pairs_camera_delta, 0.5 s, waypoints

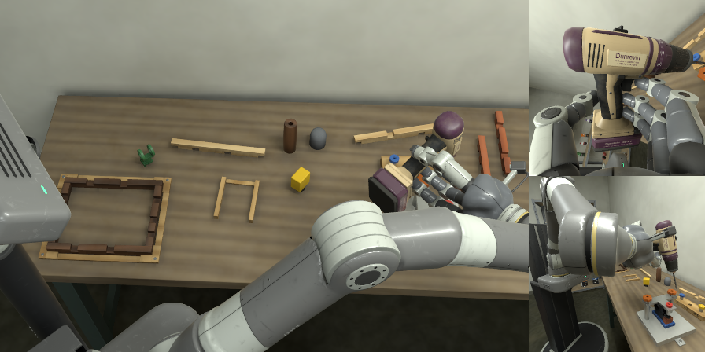R 298 -20 1217, -65 -52 55, 33 47 82, 35, tips 0 -41 175, 30 37 179, 0 17 176, -30 21 176. Base. Camera 1282, -1 -57 -82

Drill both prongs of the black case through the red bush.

position x=+41 y=+8 z=-12 rotation rx=-9.2 ry=-5.2 rz=+9.2 grip=-15 thumb thumb_x=+0 thumb_y=+21 thumb_z=-6 index index_x=+0 index_y=-1 index_z=+0 middle middle_x=+0 middle_y=-17 middle_z=-6 ring ring_x=+0 ring_y=-15 ring_z=-6 | base forward=+0 left=+0 turn_left=+0.0
